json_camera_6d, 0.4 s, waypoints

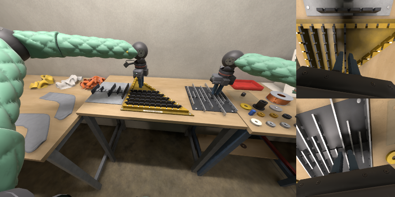R 434 -39 638, 1 78 63, 99 6 -9, 16. L -46 -89 651, 0 77 63, 33 -60 73, 15. Base. Head 6 39. Camera 414, 0 -78 -63
{"right": {"position": [0.434, -0.039, 0.638], "rotation": [0.113, -0.627, 0.770, 0.994, 0.065, -0.094], "gripper": 0.016}, "left": {"position": [-0.046, -0.089, 0.651], "rotation": [-0.942, -0.214, 0.258, 0.335, -0.595, 0.731], "gripper": 0.015}, "base": [0.000, 0.000, 0.000], "head": [0.108, 0.673]}

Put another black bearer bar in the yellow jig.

{"right": {"position": [0.434, -0.039, 0.638], "rotation": [0.113, -0.627, 0.770, 0.994, 0.064, -0.094], "gripper": 0.016}, "left": {"position": [-0.086, -0.094, 0.658], "rotation": [-0.686, -0.462, 0.562, 0.728, -0.434, 0.531], "gripper": 0.015}, "base": [0.000, 0.000, 0.000], "head": [0.107, 0.673]}
